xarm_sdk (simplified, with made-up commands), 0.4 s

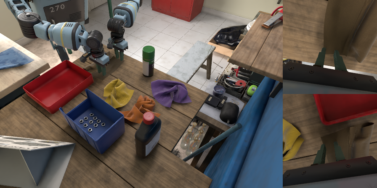R 609 -33 33, 0 0 -100, -96 -29 0, 25. L 554 117 32, 0 0 -100, -95 -30 0, 25. Base. Camera 1390 -309 750, -54 38 -75, 58 81 -1
right.set_servo_cartesian([608.6, -32.9, 33.4, 179.9, 0.1, -73.0])
right.set_gripper_position(194)
left.set_servo_cartesian([554.0, 116.6, 32.4, -179.9, -0.1, -72.6])
left.set_gripper_position(194)
base.move(0.0, 0.0, 0.0)

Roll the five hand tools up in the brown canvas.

right.set_servo_cartesian([610.4, -32.1, 27.9, 180.1, 0.0, -72.9])
left.set_servo_cartesian([554.5, 116.4, 27.0, -179.7, -0.1, -72.5])
base.move(0.0, 0.2, 0.0)
